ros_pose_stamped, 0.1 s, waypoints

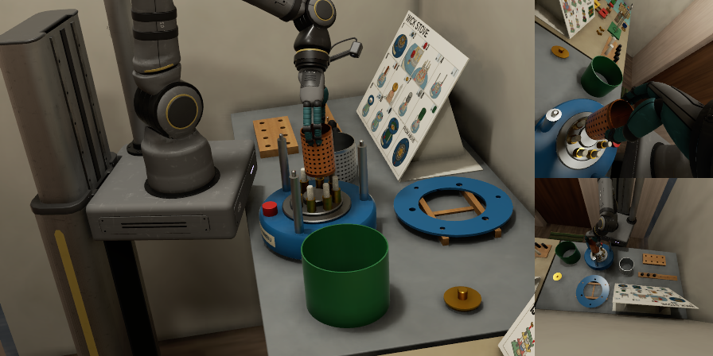R 333 0 221, 1 0 -100, -13 -99 0, 52, tips 13 8 105, 20 71 106, 6 72 105. Base. Camera 451 -1140 734, -17 87 -46, 99 14 -10
pose: {position: {x: 0.3332, y: -0.0001, z: 0.2211}, orientation: {x: -0.998, y: 0.064, z: -0.006, w: 0.001}}
gripper: {position: 0.0515}
thumb: {thumb_x: 0.0126, thumb_y: 0.0076, thumb_z: 0.1046}
index: {index_x: 0.0199, index_y: 0.0709, index_z: 0.1055}
middle: {middle_x: 0.0057, middle_y: 0.0724, middle_z: 0.1053}
base: {forward: 0.0000, left: 0.0000, turn_left: 0.000}

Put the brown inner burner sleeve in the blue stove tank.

pose: {position: {x: 0.3203, y: 0.0075, z: 0.2148}, orientation: {x: -0.996, y: 0.086, z: -0.002, w: 0.000}}
gripper: {position: 0.0374}
thumb: {thumb_x: 0.0137, thumb_y: 0.0218, thumb_z: 0.1033}
index: {index_x: 0.0192, index_y: 0.0646, index_z: 0.1054}
middle: {middle_x: 0.0057, middle_y: 0.0646, middle_z: 0.1044}
base: {forward: 0.0004, left: -0.0003, turn_left: 0.000}
